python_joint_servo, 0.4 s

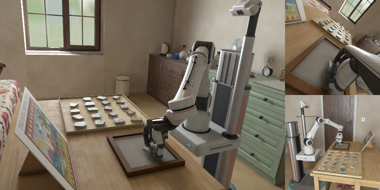R joints -43 28 89 -63 111 106, 508 260 19, 2 -3 -100, -3 -100 3, 21, tips 24 38 154, 24 96 156, 9 64 89, -15 61 80, -31 60 73. Torso joints 324. Base. Camera 931 988 529, -42 -86 -30, -90 43 7
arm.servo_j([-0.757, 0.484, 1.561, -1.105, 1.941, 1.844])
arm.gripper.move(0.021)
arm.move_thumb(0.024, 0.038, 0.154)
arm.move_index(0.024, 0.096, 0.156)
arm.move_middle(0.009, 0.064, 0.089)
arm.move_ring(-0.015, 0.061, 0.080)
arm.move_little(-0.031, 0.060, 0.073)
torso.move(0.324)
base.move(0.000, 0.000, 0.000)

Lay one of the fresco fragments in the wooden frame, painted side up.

arm.servo_j([-0.758, 0.491, 1.569, -1.094, 1.922, 1.863])
arm.gripper.move(0.006)
arm.move_thumb(0.025, 0.045, 0.152)
arm.move_index(0.025, 0.090, 0.155)
arm.move_ring(-0.014, 0.061, 0.079)
